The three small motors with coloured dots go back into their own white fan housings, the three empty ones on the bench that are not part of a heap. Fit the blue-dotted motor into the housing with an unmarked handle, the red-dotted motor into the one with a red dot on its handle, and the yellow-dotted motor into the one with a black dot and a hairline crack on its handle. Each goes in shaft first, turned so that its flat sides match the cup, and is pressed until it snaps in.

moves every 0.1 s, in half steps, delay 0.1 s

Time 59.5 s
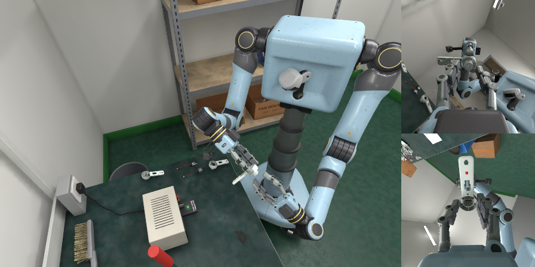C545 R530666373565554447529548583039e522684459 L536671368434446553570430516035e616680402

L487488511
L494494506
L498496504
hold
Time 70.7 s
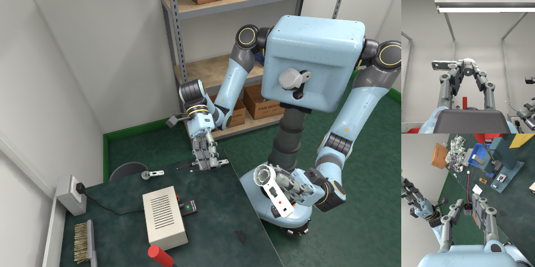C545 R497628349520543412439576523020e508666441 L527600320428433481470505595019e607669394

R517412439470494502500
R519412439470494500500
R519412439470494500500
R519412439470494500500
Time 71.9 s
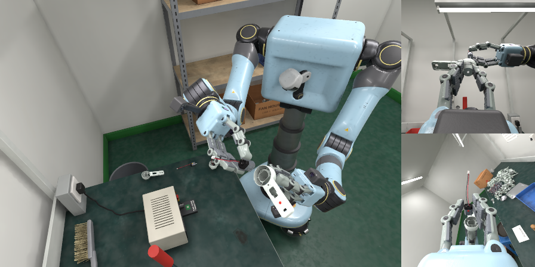C545 R511585317530495405437574476020e518646422 L527600320428433481470505595019e607669393

R504504502
hold
hold
R504504498502496506500
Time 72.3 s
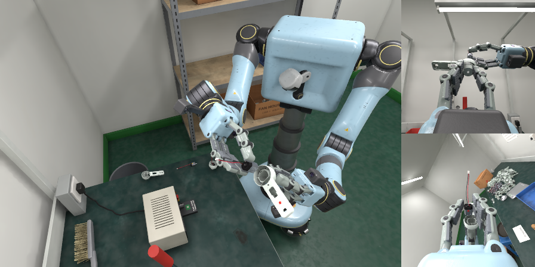C545 R512586317530495405437574476020e519647422 L527600320428433481470505595019e607669393

R510512495505490512500
R514518495507488514500
R516520497507488516500
R516514499505490514500
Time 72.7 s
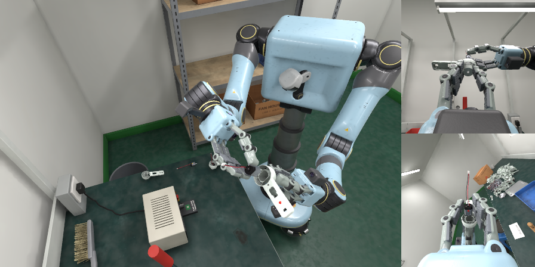C545 R514589316536500407434571475020e518645421 L527600320428433481470505595019e607669393

R512508503504494508500
R506504502
hold
hold
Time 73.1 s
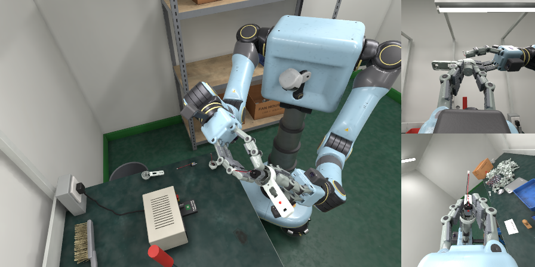C545 R516591316540505408430567474020e517644421 L527600320428433481470505595019e607669393

R504500502500498500500
R506502504
R504502504
R504502502
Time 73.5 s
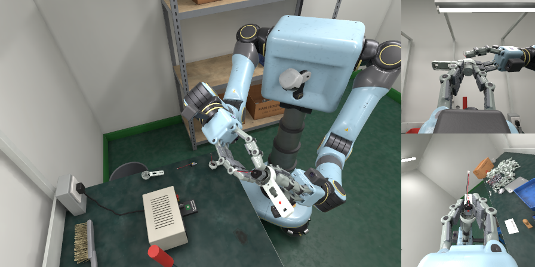C545 R517592317541506409430567473020e518644421 L527600320428433481470505595019e607669393

R506500500
hold
R504498500
R504498500500500498500
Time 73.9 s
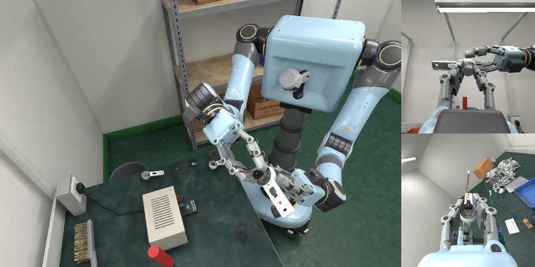C545 R518592316541506409430567473020e518644421 L527600320428433481470505595019e607669393

R502500500498504494500
R500500502497506490500
R500500504495508488500
R500500504495508488500
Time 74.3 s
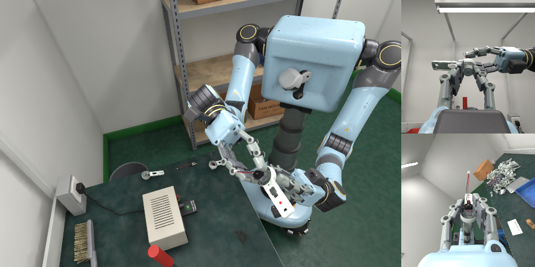C545 R517592317537501407434571475020e520647422 L527600320428433481470505595019e607669393

R500500504495508488500
R500502504497508488500
R500502504
hold
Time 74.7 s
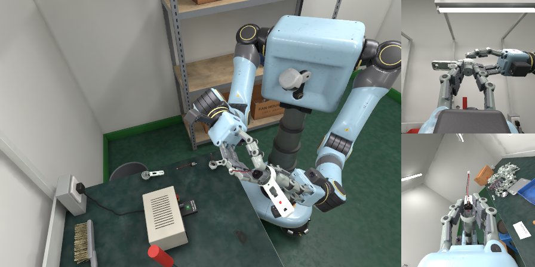C545 R517593317532496405438575476020e523651423 L527600320428433481470505595019e607669393

R500500502
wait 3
R502500502500500500510
R502500502500500500504
hold
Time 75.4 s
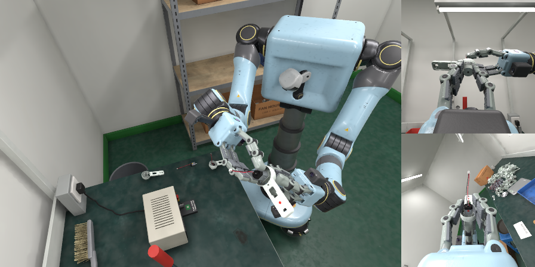C545 R517593317532496405438575476021e523651423 L527600320428433481470505595019e607669393

R500498500
hold
hold
hold
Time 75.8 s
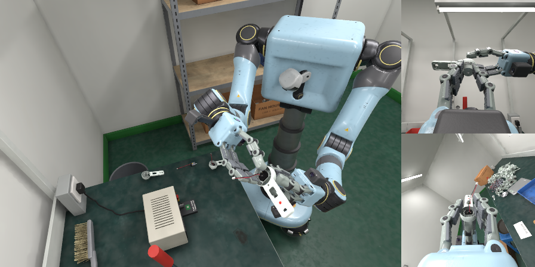C545 R517593317532496405438575476024e523651423 L527600320428433481470505595019e607669393

hold
R500496502
R500492500498502500500
R506486500
R512482499500502500500
R512484499
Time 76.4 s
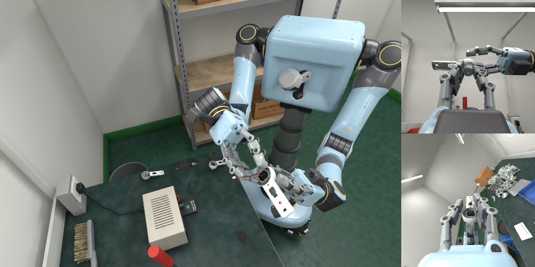C545 R518591317531496405438575476024e524651423 L527600320428433481470505595019e607669393

R510488501
R508494502
L498498500
R504502500 L498496500
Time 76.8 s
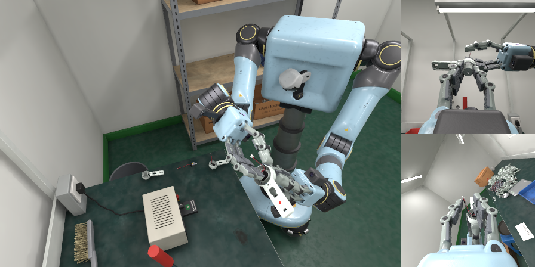C545 R520589317531496405438575477024e525649421 L527600320428433481470505595019e607669393

R506504502 L496494500
R508506502
R508508502 L494492500
R510510503 L492490500
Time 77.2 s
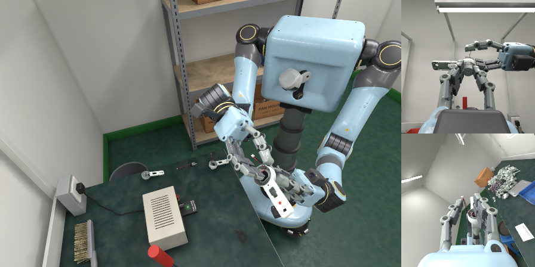C545 R520589317530495405437574476024e526650422 L527600320428433481470505595019e607669393

R512510503 L490488499
R514512503 L490486499
R514512503502498498500 L488484499
R514514503
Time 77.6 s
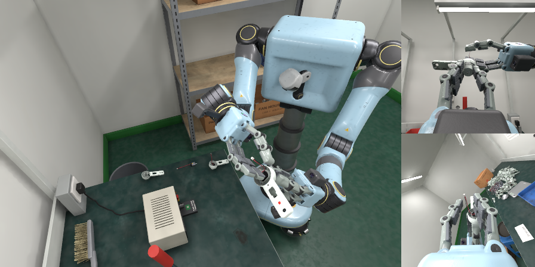C545 R520590317529495404436573476025e527651422 L527600320428433481470505595019e607669393

R514514503 L486482499
hold
hold
R510510501
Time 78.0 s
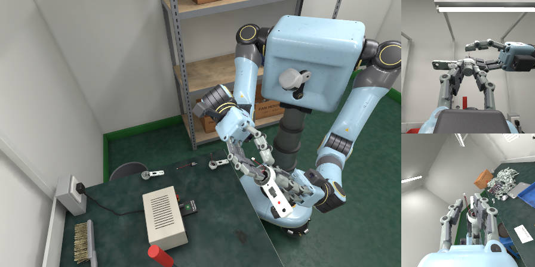C545 R520590317529494404436573476025e527651422 L527600320428433481470505595019e607669393

R504504498
R492494498
R482484499504496496500 L492486504
R475472519506488500500 L507490518492504498500
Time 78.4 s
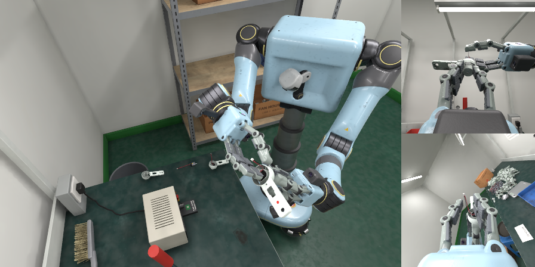C545 R518588317530496405437574477024e524648421 L525598320428433481470505595019e606667393

R475464545506480504500 L526498538484510493500
R492478570506474506500 L537504554479516489500
R515498585508470508532 L541504562475518489500
R527510592507468510500 L544504567473520488500
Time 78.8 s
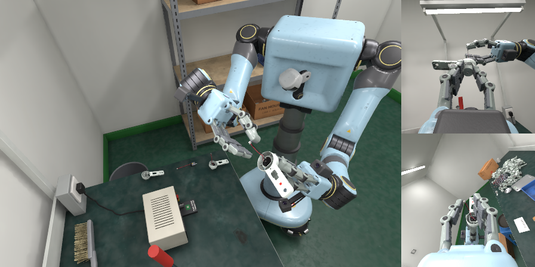C545 R515583328544501410439573470024e514645423 L531599328423437494478518596019e610670393

R529512594507466510500 L544502567473520488500
R531514596507466512500 L544502567473520486500
R533516596505468514500 L544500569471522486500
R541522590505468516500 L544500569471522488500
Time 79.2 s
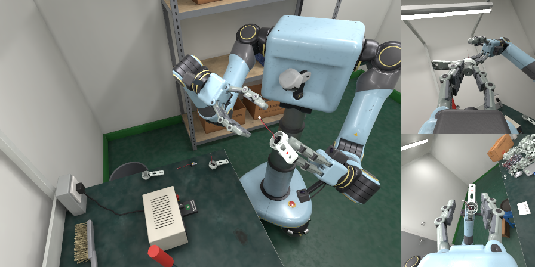C545 R522587351565511425441569459056e505649430 L542599344418447521497541591019e620674391

R549528587507468518500 L544500567473520488500
R552528581507470518500 L542502564475520489500
R548524573505472518500 L539500560475518489500
R537518554503478514500 L527500546480514491500
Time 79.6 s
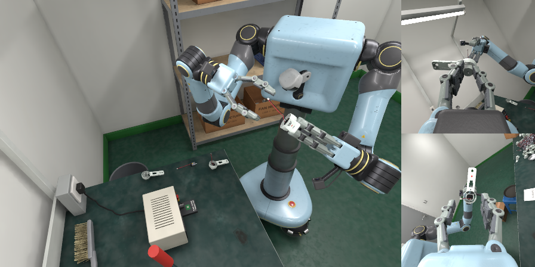C545 R533592368577523441442564449056e504652432 L550600358417461540512557581019e626675388

R524512535503486510500 L518500531488510495500
R513506519 L509500515494506498500
R504502506502496502500
hold
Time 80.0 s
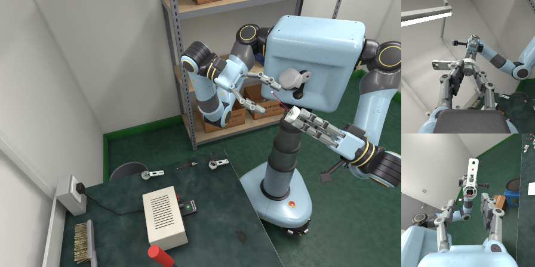C545 R536594373580527446442562446056e505652431 L553600362418465546518561577019e627674387

R500498500
R502498500
R508502494 L502498502
R517508487498502498500
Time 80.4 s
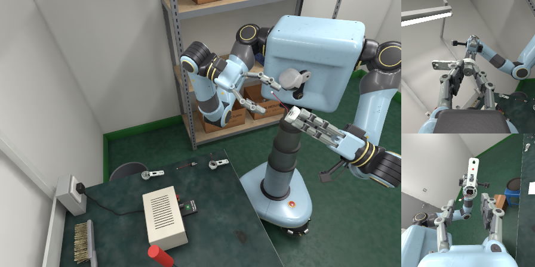C545 R537594372580527446443562446056e506652431 L553600362418465546518561577019e628674387

R527514478498504498500
R536516472
R538514472500502500500
R533510476
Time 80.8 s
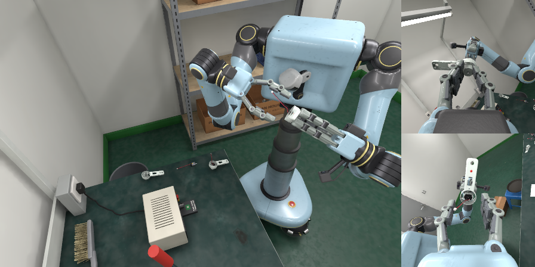C545 R543597367579526445442562447056e513654428 L553600362419465546518561577019e628674387

R523506485
R512504493
hold
hold
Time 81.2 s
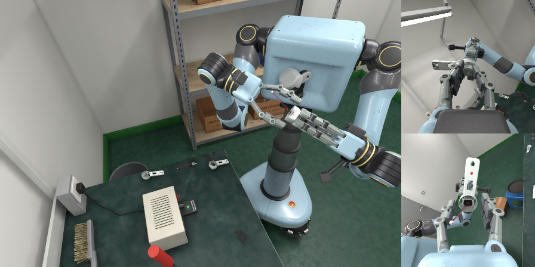C545 R547599364579526445442562447056e521655426 L553600362418465546518561577019e628674387

R500498500500500500477
hold
hold
hold
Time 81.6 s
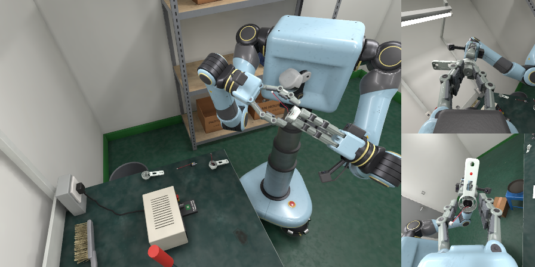C545 R547599364579526445442562447041e521655426 L553600362418465546518561577019e628674387

hold
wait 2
R500500502500500500490
hold
hold
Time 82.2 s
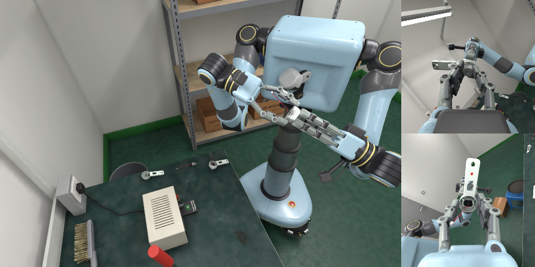C545 R547599364579526445442562447039e521655426 L553600362418465546518561577019e628674387

hold
hold
L500498500500500500517
hold
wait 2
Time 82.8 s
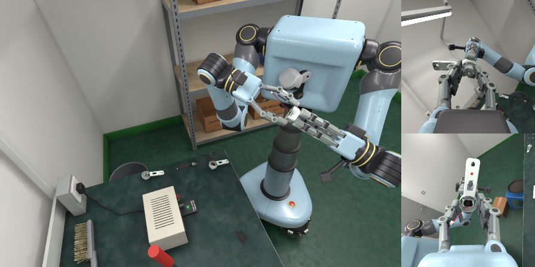C545 R547599364579526445442562447039e521655426 L553600362418466546518561577036e628674387

hold
hold
L504502500
L512504495
R498498502 L523508489
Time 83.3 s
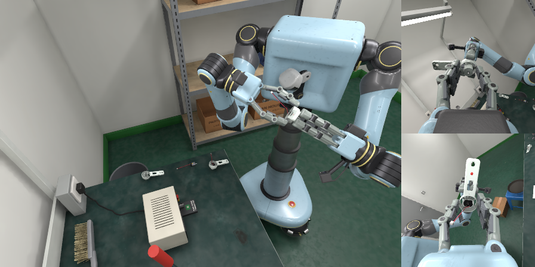C545 R547599364579526445442562447039e521655426 L553600362418465546518561577036e628674387

R494496506 L531512484
R483496509502502498500 L531512482
R473498515506506496500 L525508485
R465504516512510493500 L514506493
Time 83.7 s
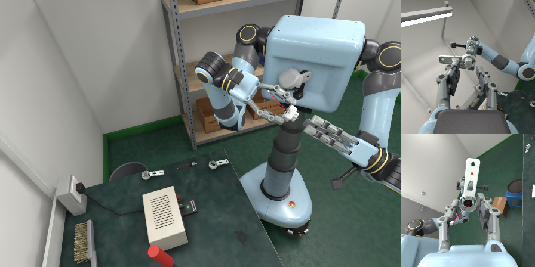C545 R544598365578526444442563449039e518655427 L560603358418466546518561577036e635674385

R459512514521514489500 L506502500
R455520511525516485500 L502500502
R455522511527518485500
R457522512527520485500
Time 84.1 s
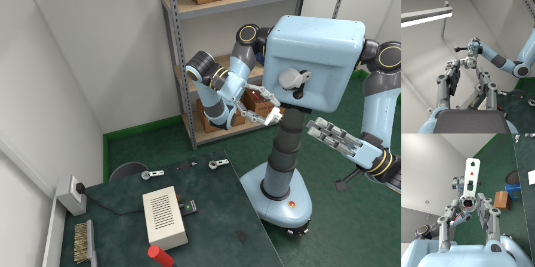C545 R534602368574529439444577469039e507657433 L561603357418466546518561577036e638674384

R457522512527520485500
R455524511527520485500
R455524511527520483500
R457524512527520483500
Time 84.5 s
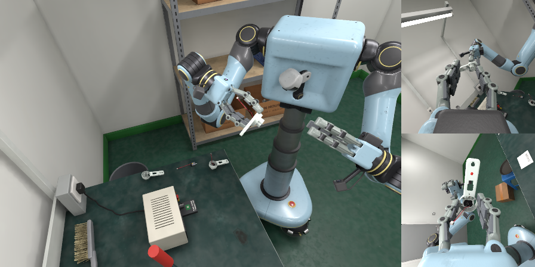C545 R524607371568534435451587494039e499659440 L561603357418466546518561577036e638674384

R457524512525520485500
R455526511525522485500
R455526511525522485500
R455526511525522485500
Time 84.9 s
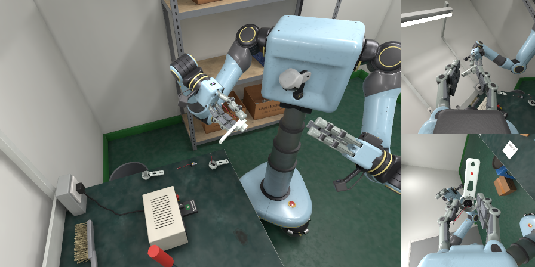C545 R515612373562539432461591516039e494660446 L561603357418466546518561577036e638674384

R457526510525522483500
R457526510525522483500
R457528512523522485500
R457530512523524485500
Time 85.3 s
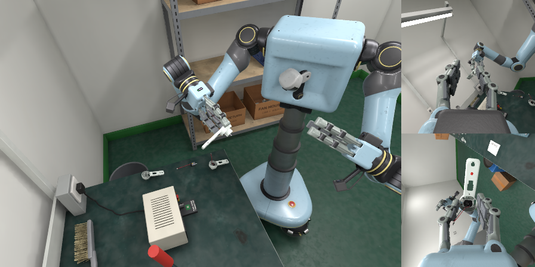C545 R504619375555545430479589541039e486661455 L561603357418465546518561577036e638674384

R457530512523524485500
R455530511523524485500
R457530512523524485500
R457532512523526485500
